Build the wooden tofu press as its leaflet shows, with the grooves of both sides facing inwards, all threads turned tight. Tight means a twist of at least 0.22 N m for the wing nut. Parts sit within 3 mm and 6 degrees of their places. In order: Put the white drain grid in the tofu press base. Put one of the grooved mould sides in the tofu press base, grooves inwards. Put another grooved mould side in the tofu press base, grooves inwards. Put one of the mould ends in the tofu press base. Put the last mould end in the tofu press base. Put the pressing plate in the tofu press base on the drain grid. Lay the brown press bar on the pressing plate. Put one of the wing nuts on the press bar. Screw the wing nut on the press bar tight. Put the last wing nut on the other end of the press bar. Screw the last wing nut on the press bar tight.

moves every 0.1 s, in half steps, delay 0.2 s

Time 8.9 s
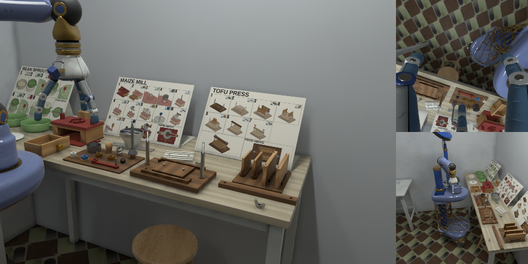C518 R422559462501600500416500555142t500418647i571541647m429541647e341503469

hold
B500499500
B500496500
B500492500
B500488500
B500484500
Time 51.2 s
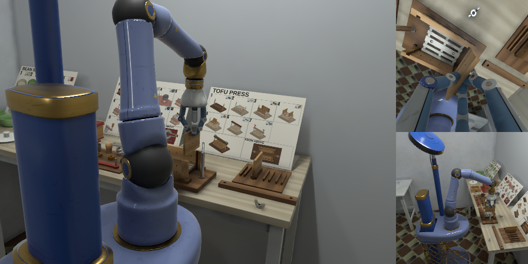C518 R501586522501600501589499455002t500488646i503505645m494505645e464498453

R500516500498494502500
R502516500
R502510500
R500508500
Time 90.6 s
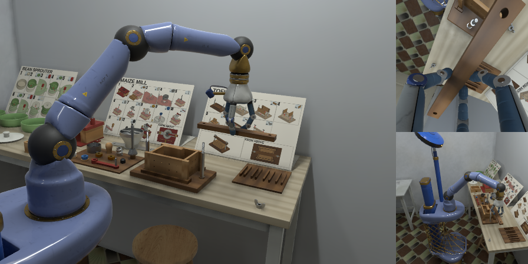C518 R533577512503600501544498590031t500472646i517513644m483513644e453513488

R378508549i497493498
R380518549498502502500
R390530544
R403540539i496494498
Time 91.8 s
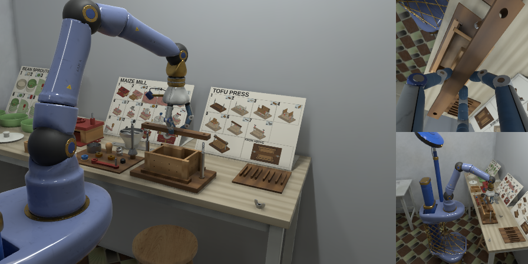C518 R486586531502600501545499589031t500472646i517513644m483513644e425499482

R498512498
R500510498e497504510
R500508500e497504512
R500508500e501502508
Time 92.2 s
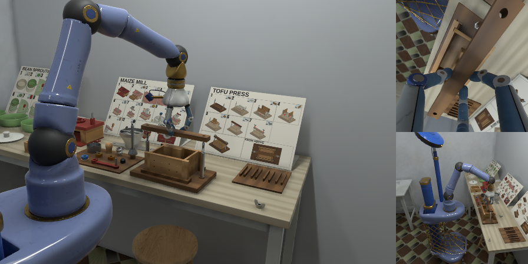C518 R486588531501600501545499589031t500472646i516513644m483513644e425499483

R500506500
R500506500
R500504500
hold
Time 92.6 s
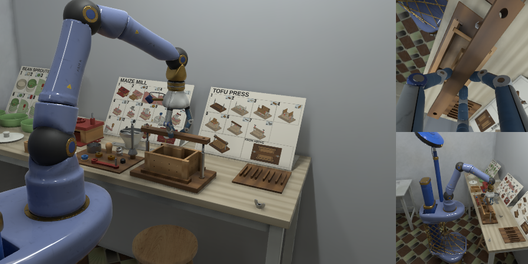C518 R486589531501600501545499589031t500472646i516513644m483513644e425500484

hold
hold
R500506500498500500500
R500514500
R500520500
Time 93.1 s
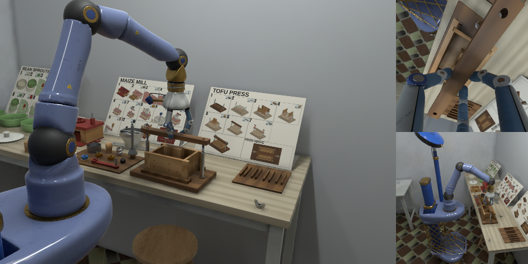C518 R486590531501600500545499589031t500472646i516513644m483513644e425500484

R500524498
R502524500
R500522500
R500516500
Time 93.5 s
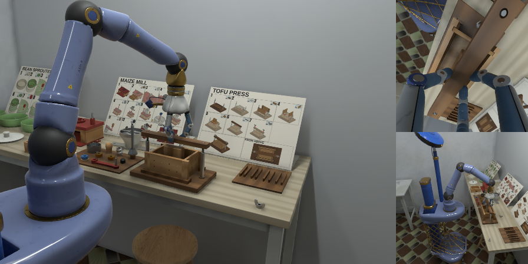C518 R486595531501600500545500589031t500472646i516513644m483513644e426501486

R500512500
R500506500
hold
hold
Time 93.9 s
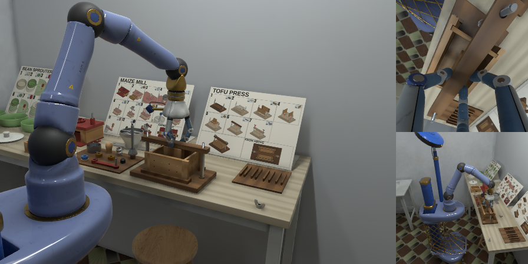C518 R486598531501600500545500589031t500472646i516513644m483513644e427502487

Rt500506498i498497499m502497499
R500498500t500500499i500499500m501500500
Rt500499500i501500500m499500500
R500498500t500499500i502501500m498501500
Rt500499500i502501500m497501500
Rt500498500i503501500m497501500
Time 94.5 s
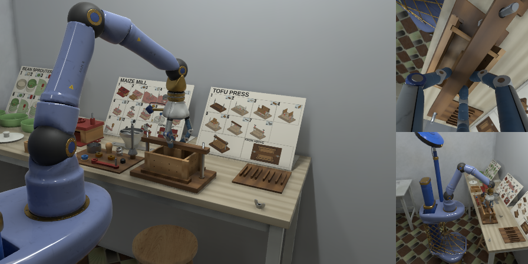C518 R486598531501600500545500589034t500470646i517514644m483514644e426501487

Rt500491500i511504502m490504502
Rt500490500i514505502m486505502
Rt500493500i513505502m487505502
Ri508503501
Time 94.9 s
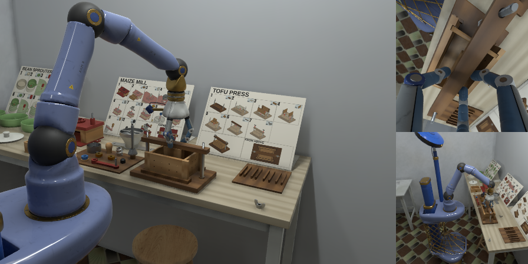C518 R486598531501600500545500589047t500464647i524516645m476517645e426501487

R500496500t500503500i498498501m502498501
R500480500t500509500i493495500m509494500
R504460496t500512500i492494500
R521446484500504502500t500504499i496497499m504497499
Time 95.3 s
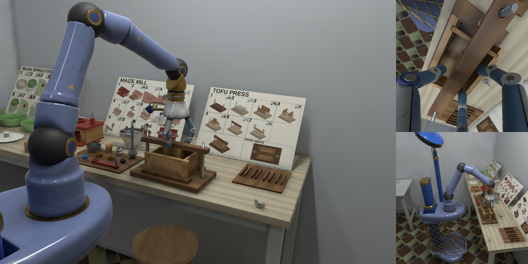C518 R486597531501600500545500589059t500461647i531519647m468519646e426501486

R539442470500506502500t500501500i499499500m500499500
R566450452500510500500t500501500i499500500m500499500
R586460436500514500500t500506499i494497498m506497498
R598478427500516500500t500501500i499499500m501500500
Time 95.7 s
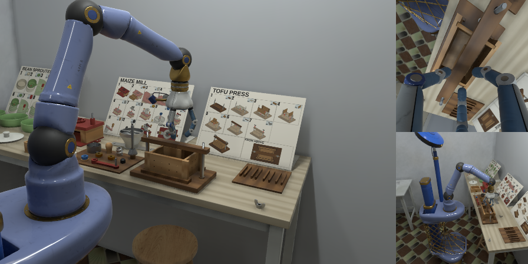C518 R492586527501600500548500588045t500469646i526515646m475515646e428500482

R601492422500518500500t500501500i498499500m501500500
R601504422500518498500t500504499i494497499m505497499
R601514422500516498500t500501500i499500500m500500501
R599526425500516498500t500504499i495497498m505497499e570538514
